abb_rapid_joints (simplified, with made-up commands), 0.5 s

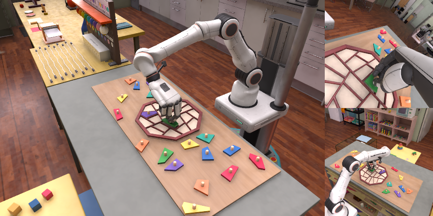R joints 9 28 80 -1 109 -155, 602 33 61, 1 2 -100, -27 96 1, 2, tips 21 55 177, 34 79 178, 9 78 178, -14 58 87, -30 57 79. Torso joints 376. Base. Camera 1097 796 797, -41 -69 -60, -85 52 -1
MoveAbsJ [8.9,27.9,80.0,-0.7,108.6,-155.5], v10, fine, tool0;
g_MoveTo 2.2;
Set_thumb [21.3,55.1,176.6];
Set_index [34.1,79.3,177.9];
Set_middle [8.8,77.9,177.6];
Set_ring [-13.9,57.8,86.8];
Set_little [-30.0,57.0,78.5];
Set_torso [376.1];
Set_base [0.0,0.0,0.0];

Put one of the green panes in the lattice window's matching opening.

MoveAbsJ [8.9,28.7,80.8,-0.1,107.1,-155.6], v30, fine, tool0;
g_MoveTo 0.0;
Set_thumb [21.4,58.2,175.3];
Set_index [33.5,76.8,177.1];
Set_middle [8.7,76.0,176.7];
Set_ring [-14.0,58.0,86.4];
Set_little [-29.4,56.4,79.3];
Set_base [-0.1,-0.1,0.0];
